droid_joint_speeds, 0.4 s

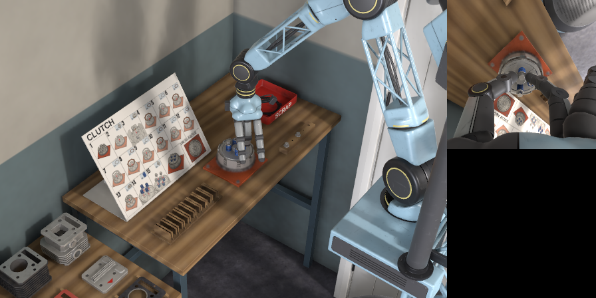R joints 17 26 23 116 -14 41 -125, 634 13 115, 0 0 -100, -76 65 0, 15, tips 0 -20 176, 30 125 157, 0 18 178, -30 125 157. Torso joints 487. Base. Camera -359 1367 1486, 48 -60 -65, -78 -63 1

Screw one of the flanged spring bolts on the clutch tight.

[0.01, 0.00, 0.01, 0.00, -0.01, 0.00, -0.02, 0.93, 0.000, 0.010, 0.000, 0.000, 0.000, 0.000, 0.000, -0.008, -0.001, 0.000, 0.000, 0.000, 0.000, 0.000, 0.000, 0.000]
